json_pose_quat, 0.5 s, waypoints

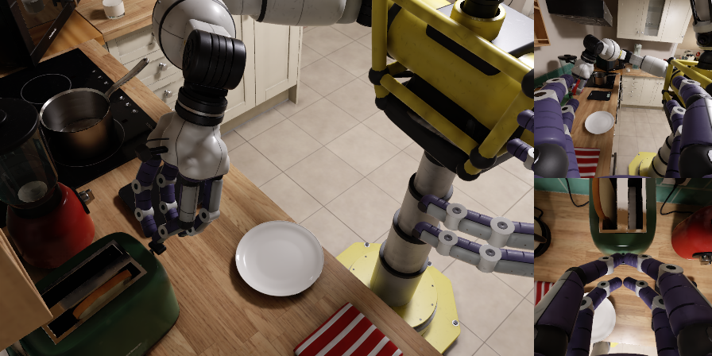R 790 -16 193, 44 12 -89, 27 -96 0, 0, tips 29 -11 235, 29 13 235, -29 12 235, -29 -14 234. L 404 315 430, 16 -98 -7, -98 -17 6, 202, tips 29 117 235, 29 -117 234, -29 -117 234, -29 117 234. Camera 915 554 949, -35 -57 -75, -85 52 0
{"right": {"position": [0.790, -0.016, 0.193], "rotation": [0.032, -0.963, -0.133, -0.232], "gripper": 0.000, "thumb": [0.029, -0.011, 0.235], "index": [0.029, 0.013, 0.235], "middle": [-0.029, 0.012, 0.235], "ring": [-0.029, -0.014, 0.234]}, "left": {"position": [0.404, 0.315, 0.430], "rotation": [0.457, 0.572, -0.455, 0.506], "gripper": 0.202, "thumb": [0.029, 0.117, 0.235], "index": [0.029, -0.117, 0.234], "middle": [-0.029, -0.117, 0.234], "ring": [-0.029, 0.117, 0.234]}}

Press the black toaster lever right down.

{"right": {"position": [0.790, -0.016, 0.191], "rotation": [0.032, -0.963, -0.133, -0.230], "thumb": [0.029, -0.007, 0.233], "index": [0.029, 0.006, 0.233], "middle": [-0.029, 0.006, 0.233], "ring": [-0.029, -0.009, 0.233]}}
